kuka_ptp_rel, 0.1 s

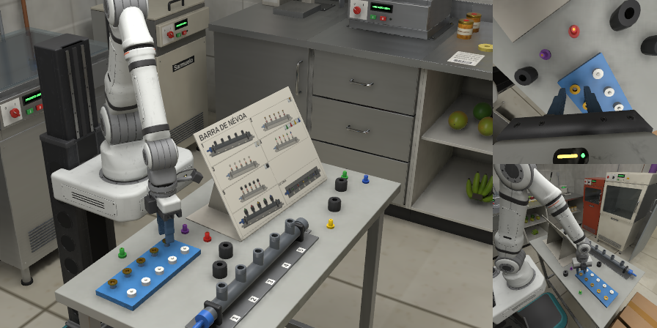R joints 35 18 132 0 30 -95, 367 -211 49, 0 1 -100, 87 -50 -1, 35. Torso joints 495. Camera 1303 -1326 987, -47 75 -46, 85 53 -1

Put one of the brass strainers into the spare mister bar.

PTP_REL {A1 -0.09, A2 0.53, A3 0.03, A4 0.00, A5 -0.53, A6 0.09}
